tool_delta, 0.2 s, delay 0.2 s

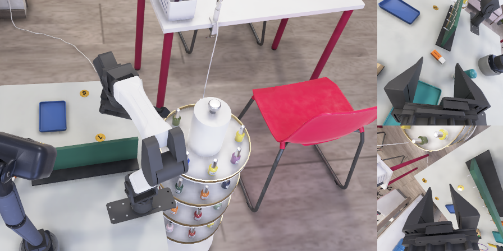R -12 1077 848, 8 91 40, -17 40 -90, 42. L -431 1145 688, 79 56 24, 40 -18 -90, 75. Camera 2046, 10 80 60, 99 -13 0

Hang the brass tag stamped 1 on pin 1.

R463512512481509553500 L500500500
